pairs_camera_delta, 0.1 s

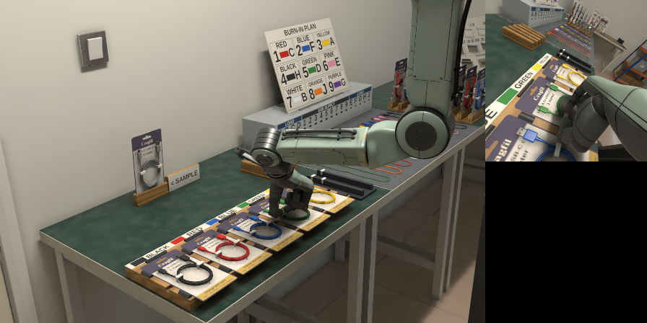R 108 138 1444, -11 90 43, 72 -22 66, 5, tips 22 37 129, 24 69 131, 8 54 76, -13 52 68. Base. Camera 679, -4 -93 -37

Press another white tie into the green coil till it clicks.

position x=+0 y=+1 z=+1 rotation rx=-0.1 ry=+0.0 rz=-0.1 grip=-5 thumb thumb_x=+0 thumb_y=+4 thumb_z=-2 index index_x=+1 index_y=-4 index_z=-2 middle middle_x=+0 middle_y=+0 middle_z=+0 ring ring_x=+0 ring_y=+0 ring_z=+0 | base forward=+0 left=+0 turn_left=+0.0
